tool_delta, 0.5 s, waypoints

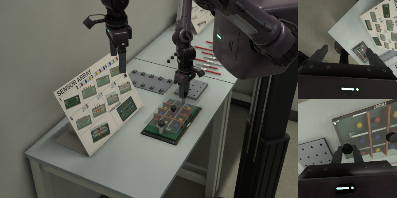R 168 1038 1569, 0 100 0, -61 -1 -79, 29. L -97 631 1147, 0 100 0, -30 0 95, 110. Base. Camera 1967, 0 56 83, 100 0 0

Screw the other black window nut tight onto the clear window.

R500499501500500494511 L499500500
